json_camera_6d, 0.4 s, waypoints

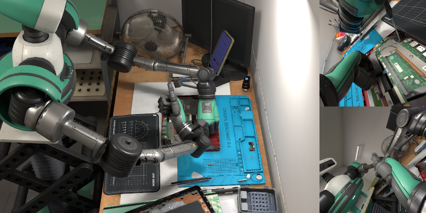R -27 -25 1544, -94 -33 -9, 22 -79 58, 0, tips 54 100 77, 23 46 56, 5 45 53, -13 42 46, -29 40 44. L 157 99 1698, 5 72 69, 3 -69 72, 1, tips 18 -35 106, 18 -59 107, 7 -44 74, -10 -40 65, -21 -39 59. Base. Camera 1246, -6 -73 -68
{"right": {"position": [-0.027, -0.025, 1.544], "rotation": [0.264, -0.522, -0.811, 0.218, -0.787, 0.578], "gripper": 0.000, "thumb": [0.054, 0.100, 0.077], "index": [0.023, 0.046, 0.056], "middle": [0.005, 0.045, 0.053], "ring": [-0.013, 0.042, 0.046], "little": [-0.029, 0.040, 0.044]}, "left": {"position": [0.157, 0.099, 1.698], "rotation": [-0.998, 0.016, 0.060, 0.032, -0.692, 0.722], "gripper": 0.001, "thumb": [0.018, -0.035, 0.106], "index": [0.018, -0.059, 0.107], "middle": [0.007, -0.044, 0.074], "ring": [-0.010, -0.040, 0.065], "little": [-0.021, -0.039, 0.059]}, "base": [0.000, 0.000, 0.000]}

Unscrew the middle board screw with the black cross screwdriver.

{"right": {"position": [-0.027, -0.031, 1.542], "rotation": [0.262, -0.513, -0.817, 0.245, -0.784, 0.571], "gripper": 0.000, "thumb": [0.055, 0.100, 0.077], "index": [0.024, 0.048, 0.055], "middle": [0.005, 0.047, 0.052], "ring": [-0.013, 0.044, 0.045], "little": [-0.030, 0.042, 0.042]}, "left": {"position": [0.157, 0.103, 1.703], "rotation": [-0.998, 0.014, 0.056, 0.030, -0.696, 0.717], "gripper": 0.003, "thumb": [0.018, -0.035, 0.106], "index": [0.017, -0.063, 0.110], "middle": [0.006, -0.044, 0.075], "ring": [-0.010, -0.040, 0.066], "little": [-0.021, -0.038, 0.059]}, "base": [0.000, 0.000, 0.000]}
